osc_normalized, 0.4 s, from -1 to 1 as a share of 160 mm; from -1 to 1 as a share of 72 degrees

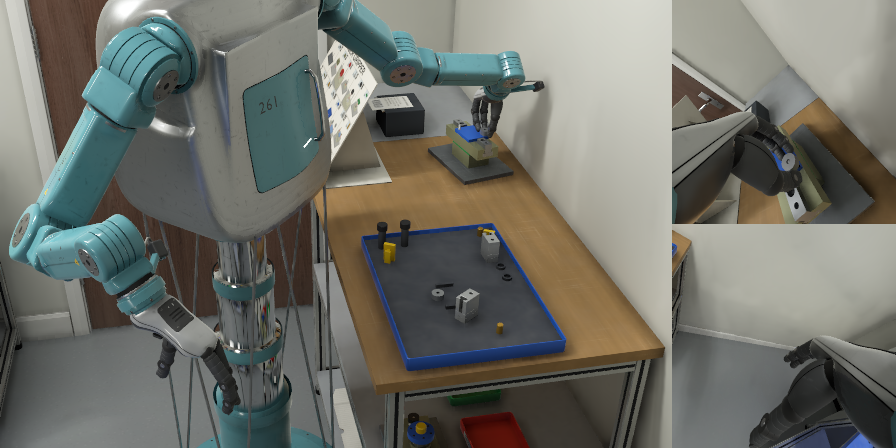R 287 -482 1093, 0 0 -100, 100 0 0, 96, tips 15 -12 123, 21 106 124, 4 106 125. L 214 740 958, 0 0 -100, 77 -64 0, 26, tips 16 -26 124, 24 -67 125, 7 -67 125. Base. Camera 910 -1150 1888, -44 73 -52, 86 51 -1

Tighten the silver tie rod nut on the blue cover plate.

[0.000, 0.000, 0.000, 0.000, 0.000, 0.000, -1.00, 0.000, 0.000, 0.000, 0.000, 0.000, 0.000, 0.000, 0.000, 0.000, -0.001, 0.002, -0.003, -0.003, -0.004, -0.266, 0.75, 0.001, -0.060, -0.014, -0.003, 0.026, -0.004, -0.006, 0.022, -0.011, 0.000, 0.000, 0.000]
